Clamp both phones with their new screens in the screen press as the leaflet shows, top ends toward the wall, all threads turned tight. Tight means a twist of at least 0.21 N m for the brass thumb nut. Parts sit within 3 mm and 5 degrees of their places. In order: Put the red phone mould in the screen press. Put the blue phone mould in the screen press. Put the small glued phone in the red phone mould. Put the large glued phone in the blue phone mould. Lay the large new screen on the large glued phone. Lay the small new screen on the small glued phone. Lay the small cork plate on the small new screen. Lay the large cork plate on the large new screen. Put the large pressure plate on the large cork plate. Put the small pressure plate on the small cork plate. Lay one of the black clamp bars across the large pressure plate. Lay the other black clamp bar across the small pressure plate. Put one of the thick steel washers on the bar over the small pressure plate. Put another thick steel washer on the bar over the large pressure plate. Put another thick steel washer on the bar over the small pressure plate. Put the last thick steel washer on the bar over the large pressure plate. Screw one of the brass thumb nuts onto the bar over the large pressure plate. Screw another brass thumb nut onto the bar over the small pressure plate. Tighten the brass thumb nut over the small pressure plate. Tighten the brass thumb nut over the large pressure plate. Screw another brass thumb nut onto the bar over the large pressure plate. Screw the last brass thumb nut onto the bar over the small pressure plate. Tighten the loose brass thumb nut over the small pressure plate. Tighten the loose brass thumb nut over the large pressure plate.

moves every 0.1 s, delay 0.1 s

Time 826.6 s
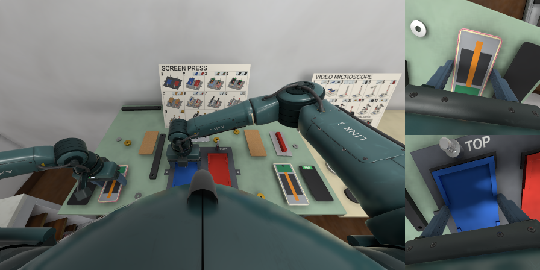C550 R480629315500600501600500500095e551549312 L412630297500600500400500495071e363541251 E500550

hold
R503495500500498500500 L500494500
R507486499500494500500 L501485500
R515482497500486500500e516483502 L510475502
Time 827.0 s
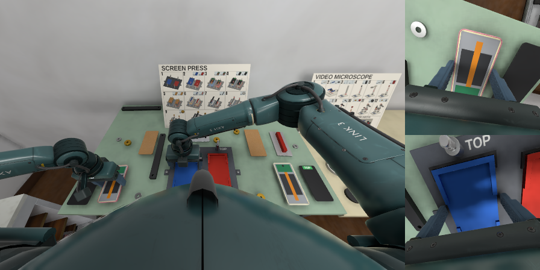C550 R481629315500600501600500501102e551549312 L412629297500600500400500495068e363541251 E500550

R527486494500475500500 L525469504
R536492492499467500478 L538473505500501500500
R539496492499465500500 L547484505
R539499491500464500500 L552493506
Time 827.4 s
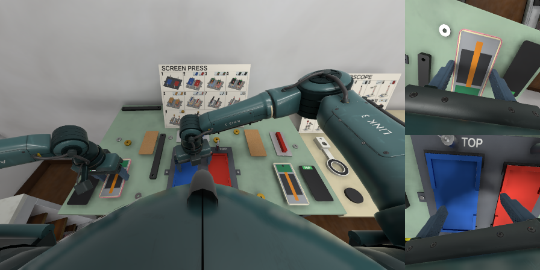C550 R491623312500600500594500534101e561543312 L421618299500600501400500495068e364539256 E500550

R539500491500464500500 L554497506500501499500
R540500491499464500500 L553499506
R540500491499465500500e533488489 L553500506500501500500
R540500491500464500500 L553500506500501500500
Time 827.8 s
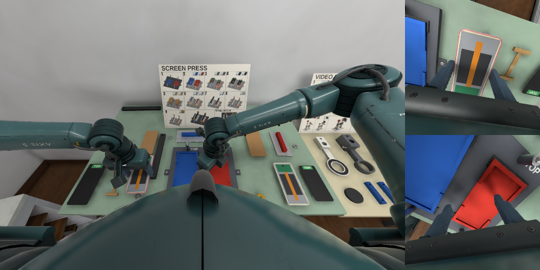C550 R508622308499600500564500577080e577539309 L444616301500600500400500496068e375539280 E500550

R539499491500464500500 L552500506
R540499491499464500500 L553500505500501499500
R540500491500465499500 L553499506e549503533
R540500492500464499500 L553499506500501500500e551502529
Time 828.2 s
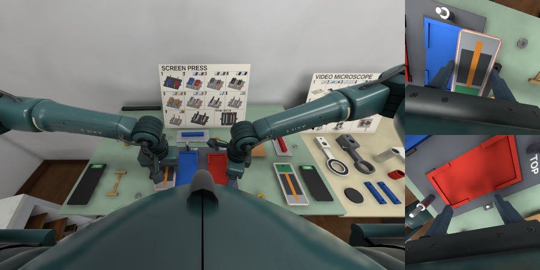C550 R525622304499600500515501599080e593534302 L467616303500600500400500498068e395541299 E500550

R540500492500464500500e536497472 L552499506e550505523
R540500492500464500500e542510465 L552500506500501500500e551505519
R540500491500464500500e541513459 L554501506501501499500
R540500492499464500500e536511457 L553505506501501499500
